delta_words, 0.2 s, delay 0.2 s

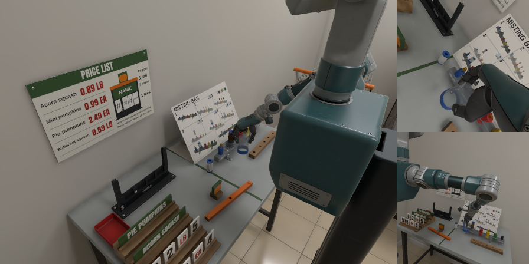R 211 690 933, 1 100 -1, -98 1 18, 41, tips 16 19 124, 24 74 125, 6 75 125, -10 43 56, -22 42 51. Base. Camera 833, 0 57 82, 100 0 0

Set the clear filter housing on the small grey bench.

R right 5 down 32 near 10 tipaway 1 cw 15 close 15t502523494i499489498m500489497r500500500l501500500 B500500500
